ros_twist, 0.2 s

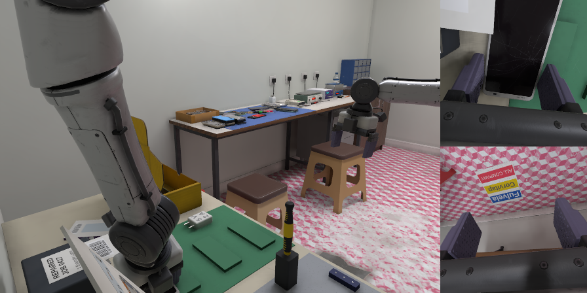R 440 -64 122, 4 10 -99, -93 -35 -7, 94. L 164 550 22, 40 2 -91, 35 -93 14, 69. Base. Camera -277 540 403, 92 -25 -30, -27 -96 -2

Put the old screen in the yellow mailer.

right_twist: {linear: {x: 0.000, y: 0.000, z: 0.000}, angular: {x: 0.00, y: 0.00, z: 0.00}}
right_gripper: {position: 0.094}
left_twist: {linear: {x: -0.001, y: 0.000, z: 0.022}, angular: {x: 0.00, y: 0.00, z: 0.00}}
left_gripper: {position: 0.064}
cmd_vel: {linear: {x: 0.000, y: 0.000}, angular: {z: 0.00}}
